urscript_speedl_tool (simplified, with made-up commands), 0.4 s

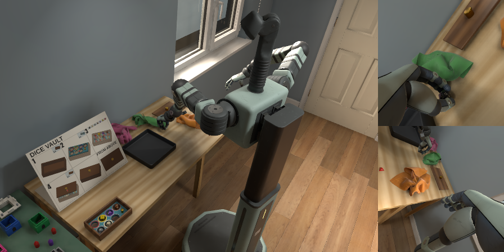R 361 982 1644, -2 100 -1, -100 -2 8, 81, tips 13 -10 103, 18 89 104, 3 90 105, -11 90 102. L -66 1161 1450, -1 100 0, 77 1 -63, 13, tips 12 -24 104, 20 -47 105, 5 -52 106, -8 -35 49. Base. Camera 1194, 5 62 79, 100 -8 0

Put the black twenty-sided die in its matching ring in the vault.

right: speedl(in_tool([0.000, 0.000, 0.000, 0.00, 0.00, 0.00]), a=5)
right: rq_move(0)
right: set_thumb([0.000, 0.000, 0.000])
right: set_index([0.000, 0.000, 0.000])
right: set_middle([0.000, 0.000, 0.000])
right: set_ring([0.000, 0.000, 0.000])
left: speedl(in_tool([-0.071, 0.029, -0.116, -0.01, 0.00, -0.12]), a=5)
left: rq_move(255)
left: set_thumb([0.000, 0.000, 0.000])
left: set_index([0.000, 0.000, 0.000])
left: set_middle([0.000, 0.000, 0.000])
left: set_ring([0.000, -0.002, -0.002])
set_base([0.000, 0.000, 0.000])
